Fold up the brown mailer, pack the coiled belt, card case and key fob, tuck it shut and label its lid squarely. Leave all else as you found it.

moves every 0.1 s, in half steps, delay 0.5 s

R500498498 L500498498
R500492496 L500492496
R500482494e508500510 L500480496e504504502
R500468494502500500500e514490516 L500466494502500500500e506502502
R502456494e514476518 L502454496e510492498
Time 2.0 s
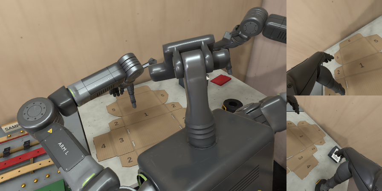C536 R564602441500600500444500583096t515488623i521606624m504606625r487607622l472604602e641571378 L469623426500600500556500417096t515512623i521394624m504394625r487393622l472396602e420585357

R502448494e510466518 L502448494502500502500e514482498
R500444496e508462516 L500446496e514478496
R498448498e506460514 L498450498e514476496
R498456498e506462508 L498456500e512474494
R498460498e506464506 L498462498e510474494
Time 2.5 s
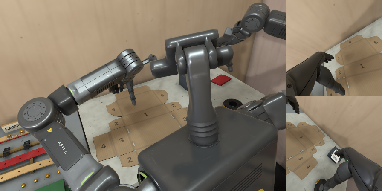C536 R564597440500600501444499583096t515488623i521606624m504606625r487607622l472604602e642570379 L469618426500600500556500417096t515512623i521394624m504394625r487393622l472396602e421585357

R498462498e506466506 L498464498e510474494
R498462498e506466506 L500462498e510474494
R498462498e506464504 L500462498e510474494
R498458498e504462504 L498460498e510474494
R498460500e504464506 L498462498e510474496
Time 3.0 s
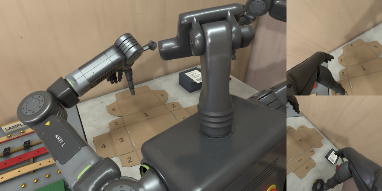C536 R564585440500600501444499583096t515488623i521606624m504606625r487607622l472604602e644560383 L469605426499600501556501417096t515512623i521394624m504394625r487393622l472396602e424579356

R498462500e504464506 L498464498e510476496
R498460500e504462504 L498462500e512474498
R498458498e504462504 L498460500500500498500e512474498
R496458498e502460504 L498458498e512476498
R496458500e502462506 L498460498e512478500
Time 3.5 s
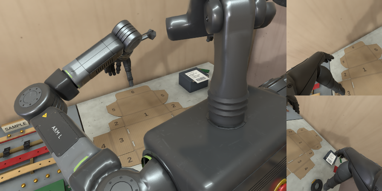C536 R564575440500600501444499583096t515488623i521606624m504606625r487607622l472604602e645550384 L469596426499600501556501417096t515512623i521394624m504394625r487393622l472396602e426572354

R498462500e502464506 L498464500e514482502
R498468500e504468508 L498470500498500500500e514486502
R498478500e504478508 L498480500e512496502
Re502494508 Le510510504
hold
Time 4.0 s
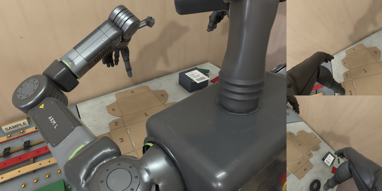C536 R564565440500600501444499583096t515488623i521606624m504606625r487607622l472604602e645540386 L469586426500600501556501417096t515512623i521394624m504394625r487393622l472396602e429566353

hold
R498496498500500500500
hold
R498496498
hold
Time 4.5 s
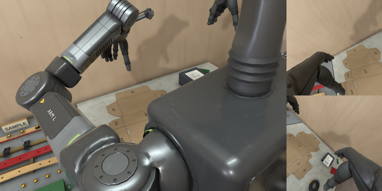C536 R564560441500600500444499583096t515488623i521606624m504606625r487607622l472604602e646533387 L469581426500600500556500417096t515512623i521394624m504394625r487393622l472396602e432564353

R500498502
R502500510500500502500e502518510
R504504520502500504500e504534518
R506508528502502506500e504542522
R508512536502502506500e502548526
R508518542502502506500e500558532
R506526548502502506500e496568538
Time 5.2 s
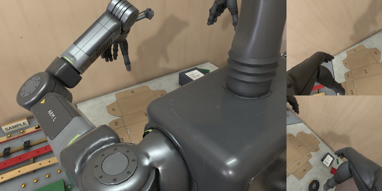C536 R564560441500600500444500583096t515488623i521606624m504606625r487607622l472604602e646533388 L469581426500600500556500417096t515512623i521394624m504394625r487393622l472396602e432565353

R503534554502502508500e492578540
R499542560500502508500e486584542
R493552562500502506500e476588546
R487562562498502504500e466592548
R475568558498502504500e458596546
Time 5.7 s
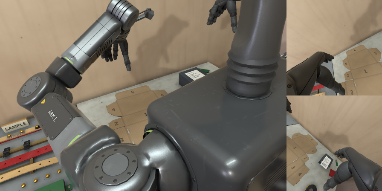C536 R566564451494600502445496584096t515488623i521606624m504606625r487607622l472604602e646544394 L469581426500600500556500417096t515512623i521394624m504394625r487393622l472396602e432565354

R463574554496500502500e444592547
R453580550496500500500e434592543
R442584541496498498500e426588539
R430586531494496496500e418584535
R418584523494494494500e410578531
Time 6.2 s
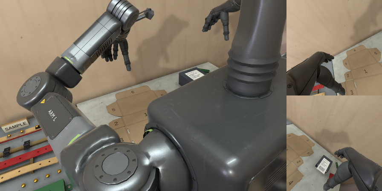C536 R565578467488599500447493585096t515488623i521606624m504606625r487607622l472604602e641566405 L469581426500600500556500417096t515512623i521394624m504394625r487393622l472396602e432565353

R410578513494492492500e404568527
R404572503496490492500e400562519
R400566495496490492500e400554513
R398558487496490490500e400546509
R402548479498488490500e404536505
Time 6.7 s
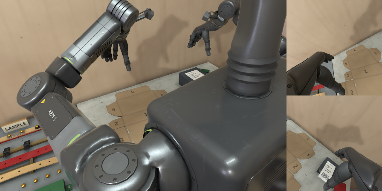C536 R550600478489599495446499584096t515488623i521606624m504606625r487607622l472604602e623589416 L469581426500600500556500417096t515512623i521394624m504394625r487393622l472396602e432565353

R406538475500488490500e410530501
R414530473500488490500e418522497
R422522471502488490500e426516495
R432516471502490492500e436512493
R442512475502492494500e446508493
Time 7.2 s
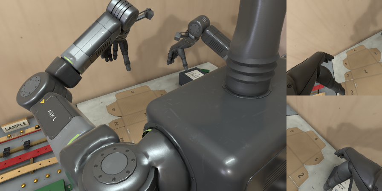C536 R525618478498599489439508579096t515488623i521606624m504606625r487607622l472604602e597604421 L469581426500600500556500417096t515512623i521394624m504394625r487393622l472396602e432565354

R456508480502494496500e458504494
R470502484500496496500e472502496
R484500490500498498500e484502498
hold
hold
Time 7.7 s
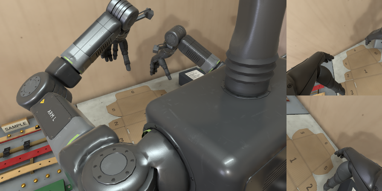C536 R505625472507599489432513572096t515488623i521606624m504606625r487607622l472604602e577610420 L469581426500600500556500417096t515512623i521394624m504394625r487393622l472396602e432565354

hold
hold
hold
R500496496
R500494494
hold
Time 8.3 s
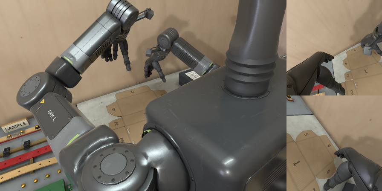C536 R500626469510599490430514570096t515488623i521606624m504606625r487607622l472604602e570611419 L469581426500600500556500417096t515512623i521394624m504394625r487393622l472396602e432565354

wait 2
B495500497
B483499488
B468499477
B455500469
B447500464
B445499463
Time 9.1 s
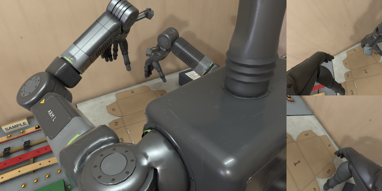C536 R500626469510599490430514570096t515488623i521606624m504606625r487607622l472604602e570611419 L469581426500600500556500417096t515512623i521394624m504394625r487393622l472396602e432565354

B450499466
B460500472
B475500481
B489500492
R493504507
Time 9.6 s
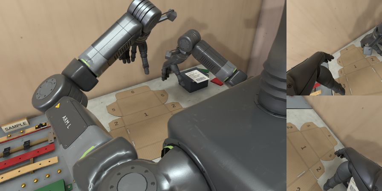C536 R524626456509599489437514576096t515488623i521606624m504606625r487607622l472604602e590611400 L490581416500600500548500412096t515512623i521394624m504394625r487393622l472396602e446564347

hold
hold
hold
hold
hold
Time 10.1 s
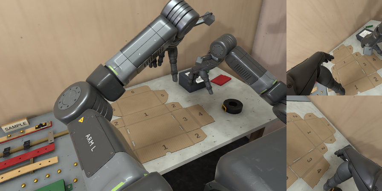C536 R547625440508599489444514582096t515488623i521606624m504606625r487607622l472604602e607611379 L509580403500600500540500408096t515512623i521394624m504394625r487393622l472396602e459565339

hold
hold
hold
hold
E509507
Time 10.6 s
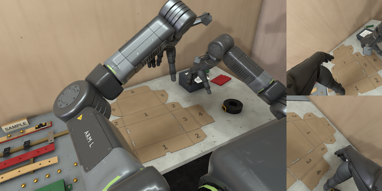C536 R546626441508599488444514581096t515488623i521606624m504606625r487607622l472604602e606611380 L508581404500600500540500408096t515512623i521394624m504394625r487393622l472396602e459565340

E532527
E560551
E578566
E575563
E551542
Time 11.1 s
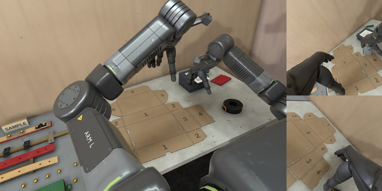C536 R546626441508599488444514581096t515488623i521606624m504606625r487607622l472604602e606611380 L508581405500600500540500408096t515512623i521394624m504394625r487393622l472396602e459565340

hold
hold
hold
hold
hold
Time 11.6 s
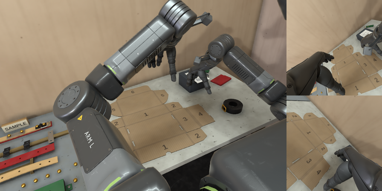C536 R546626441508599488444514581096t515488623i521606624m504606625r487607622l472604602e606611380 L508581405500600500540500408096t515512623i521394624m504394625r487393622l472396602e459565340

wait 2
Lr500502500
Li501500500m501500500r500520501l501508504
Li502500500r501552487l503537506
Li502500500m502500500r502562457l507561486
Lr502543447l506555457
Lr502515460l504527453
Lr501502487l501504471
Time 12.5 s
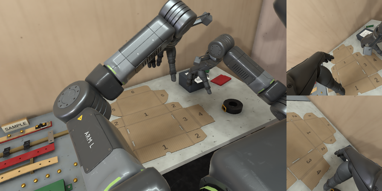C536 R546626441508599488444514581096t515488623i521606624m504606625r487607622l472604602e606611380 L508581404500600500540500408096t515512623i521394624m504394625r487394622l472396602e459565340

Lr500500498l500499493
Lr500499497l501499497
L494500499500502500500r500500498
L485504505498504498500r500500498e497518497
L467512511495508495500r500500499e490534492
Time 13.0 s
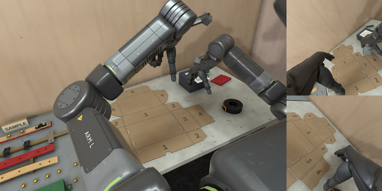C536 R546626441508599488444514581096t515488623i521606624m504606625r487607622l472604602e606611380 L508581404500600500540500408096t515512623i523394624m506394625r490460572l479463569e459565340

L447522519493514492500e483548486
L424532522494518490500e478562479
L403548524494520490500e474574470
L381564519495520493500e474580462
L366578512497518495500e475584456
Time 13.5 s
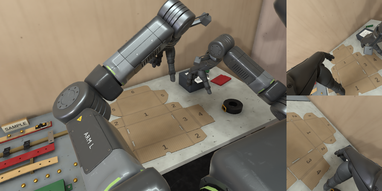C536 R546626441508599488444514581096t515488623i521606624m504606625r487607622l472604602e606611380 L507581405500600499539499408096t515512623i523394624m506394625r490460567l479461560e459566339

L357590500496516499500e478582450
L355600487495516503500e481578447
L362602474497514505500e483570445
L376596467497512505500e487560448
L397580463496508507500e491546457
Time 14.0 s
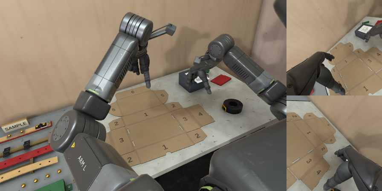C536 R546626441508599488444514581096t515488623i521606624m504606625r487607622l472604602e606611380 L486592411507599492524491403096t515512623i523394624m506394625r490460567l479461559e453582333

L421562467496506507500e493532466
L454538478e496520479
L480516488e500508492
hold
hold
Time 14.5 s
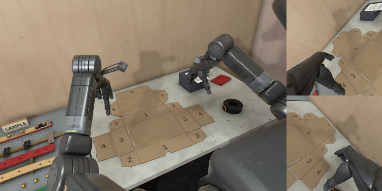C536 R546626441508599488444514581096t515488623i521606624m504606625r487607622l472604602e606611380 L451617407505599488511487401096t515512623i523394624m506394625r490460567l479461559e448601320

hold
hold
hold
hold
L502494498
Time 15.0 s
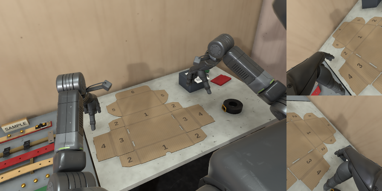C536 R546626441508599488444514581096t515488623i521606624m504606625r487607622l472604602e606611380 L439627403502599486509486401096t515512623i523394624m506394625r490460567l479461559e447606314

L503494497
hold
hold
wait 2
Ri501500500r500495501
Rm501500500r500472499l501485506
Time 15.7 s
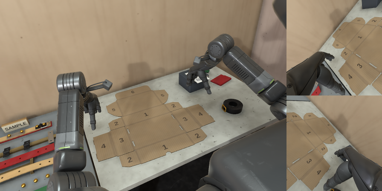C536 R546626441508599488444514581096t515488623i521606624m504606625r487607622l472604602e606611380 L439626403502599486509486401096t515512623i523394624m506394625r490460567l479461559e447606315

Ri502500500m502500500r501440477l505454502
Rr502441452l507437478
Rr505466447l506452454
Rr503492467l504481457
Rr500499492l500500479
Rr500500498l501500496
R500510500r499500498l501500497 L500510500
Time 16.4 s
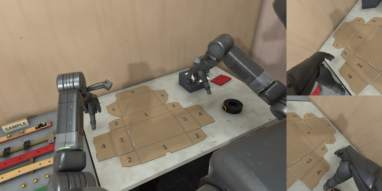C536 R546626441508599488444514581096t515488623i523605624m505606625r485559611l473572609e606611380 L439626402502599486509486401096t515512623i523394624m506394625r490460567l479461559e447606314

R496540507 L497540505
R493568513500498500500l500500498 L495568511500502500500
R493582515l500500499 L495582513
R495572511 L495572511
R499540504 L499540504
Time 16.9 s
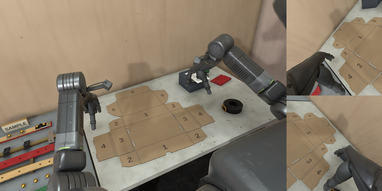C536 R546626441508599488444514581096t515488623i523606624m506606625r490540568l479538563e606611380 L439626402502599486509486401096t515512623i523394624m506394625r490460567l479461559e447606314

hold
R500496498502500500500
hold
R500498498
L500498500
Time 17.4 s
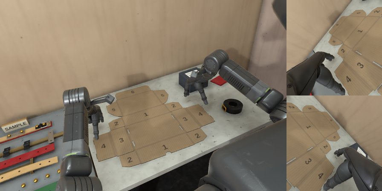C536 R545642444508599488443515581096t515488623i523606624m506606625r490540566l479539560e606615377 L438642405502599486508486401096t515512623i523394624m506394625r490460567l479461559e450610314

R500504498 L500504500
R502518498 L500516498
R503530497 L503530497
R503536497 L502536498
R500528498 L502530498
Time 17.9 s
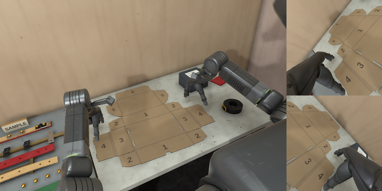C536 R544644444508599489443514581096t515488623i523606624m506606625r490540566l479539559e606616376 L438644405501599486508486401096t515512623i523394624m506394625r490460567l479461559e450610314

R500516498 L500516498
hold
hold
hold
hold
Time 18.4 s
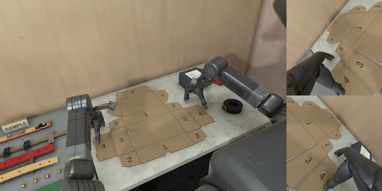C536 R545650444508599489443514581096t515488623i523606624m506606625r490540566l479539559e606617375 L438650405501599486508486401096t515512623i523394624m506394625r490460567l479461559e451612313

hold
R502498498
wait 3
L500500498
R500502498 L500504498
R500506498 L502506498
R500510498 L502508498
R500508498 L500508498
R500508498 L500508498
R500508498 L500506498
